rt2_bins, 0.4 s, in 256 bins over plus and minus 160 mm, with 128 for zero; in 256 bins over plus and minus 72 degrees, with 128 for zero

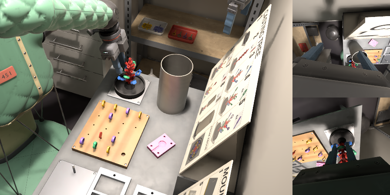R 433 225 100, 24 7 -97, -28 96 0, 28. L 721 416 321, 0 0 -100, 0 -100 0, 110. Camera 950 -413 899, -35 55 -76, 81 58 5

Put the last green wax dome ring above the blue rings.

0 129 116 155 126 132 128 191 128 128 128 128 128 128 0
